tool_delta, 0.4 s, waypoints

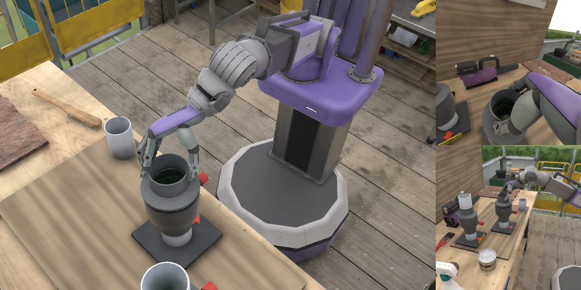R -90 623 482, -3 84 -54, -100 -1 5, 69, tips 15 6 123, 21 91 122, 3 89 123, -12 86 120, -28 87 105. Base. Camera 1779, 0 75 66, 100 0 0

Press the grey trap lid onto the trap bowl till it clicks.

R489499516500500500485t505552483i498474500m502480497r500499500l500500500 B500500500
